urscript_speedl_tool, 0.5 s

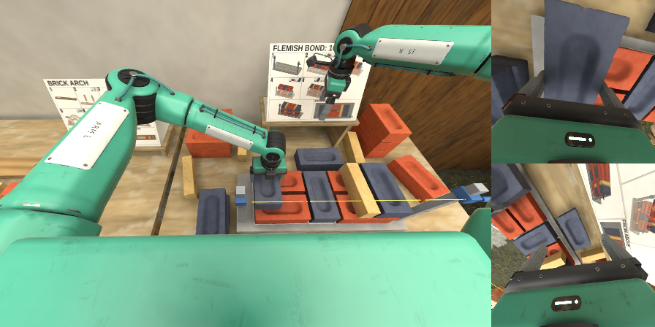R 290 395 522, 0 100 -1, 27 1 96, 110. L 83 586 316, 0 100 0, 100 0 2, 102. Base. Head -1 56. Camera 735, 0 83 56, 100 0 0

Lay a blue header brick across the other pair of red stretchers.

speedl(in_tool([0.000, 0.000, 0.000, 0.00, 0.00, 0.00]), a=5) # right
rq_move(0) # right
speedl(in_tool([-0.060, 0.003, -0.005, 0.00, 0.00, 0.00]), a=5) # left
rq_move(40) # left
set_base([0.000, 0.000, 0.000])
set_head([0.00, 0.00])
